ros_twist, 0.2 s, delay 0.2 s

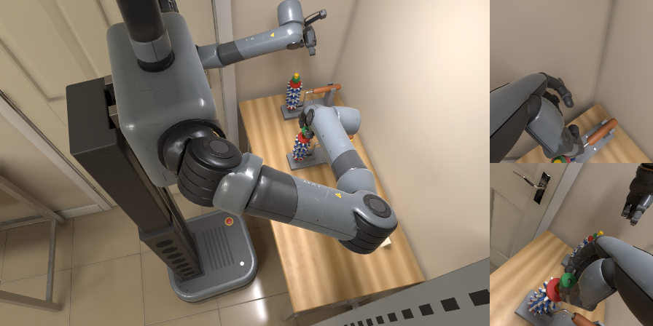R 441 46 230, -6 6 -100, 2 100 6, 21, tips 17 28 123, 25 67 124, 6 65 124, -13 42 57. L 566 315 299, 35 -35 -87, -33 -91 23, 17, tips 17 -23 108, 26 -69 109, 6 -44 75, -13 -40 66. Base. Camera 72 -495 1129, 13 47 -87, 95 -30 -2

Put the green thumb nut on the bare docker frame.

right_twist: {linear: {x: -0.001, y: 0.000, z: -0.018}, angular: {x: 0.00, y: 0.00, z: 0.00}}
right_gripper: {position: 0.007}
right_thumb: {thumb_x: 0.000, thumb_y: 0.000, thumb_z: 0.000}
right_index: {index_x: 0.000, index_y: 0.000, index_z: 0.000}
right_middle: {middle_x: 0.000, middle_y: 0.000, middle_z: 0.000}
right_ring: {ring_x: 0.000, ring_y: 0.000, ring_z: 0.000}
left_twist: {linear: {x: 0.000, y: 0.000, z: 0.000}, angular: {x: 0.00, y: 0.00, z: 0.00}}
left_gripper: {position: 0.017}
left_thumb: {thumb_x: 0.000, thumb_y: 0.000, thumb_z: 0.000}
left_index: {index_x: 0.000, index_y: 0.000, index_z: 0.000}
left_middle: {middle_x: 0.000, middle_y: 0.000, middle_z: 0.000}
left_ring: {ring_x: 0.000, ring_y: 0.000, ring_z: 0.000}
cmd_vel: {linear: {x: 0.000, y: 0.000}, angular: {z: 0.00}}
